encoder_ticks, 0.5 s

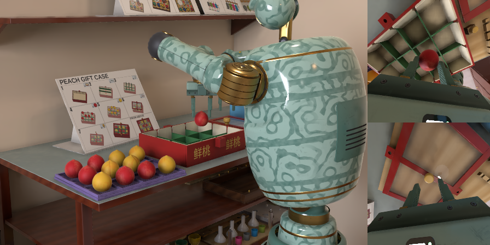R joints 112 41 -109 68 -108 96 -139, 626 -332 98, 0 0 -100, -71 -70 0, 46. L joints 121 6 -107 89 135 -90 61, 489 -24 137, 0 0 -100, -70 -72 0, 48. Torso joints 221. Base. Camera -762 1310 523, 69 -69 -22, -70 -71 0
3327,2516,807,2824,819,3144,471,46,3426,2119,833,3066,3583,1019,2741,48,221,0,0,2048

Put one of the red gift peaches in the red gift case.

3327,2516,807,2824,819,3144,471,46,3371,2119,809,3065,3518,1058,2737,45,221,0,0,2048
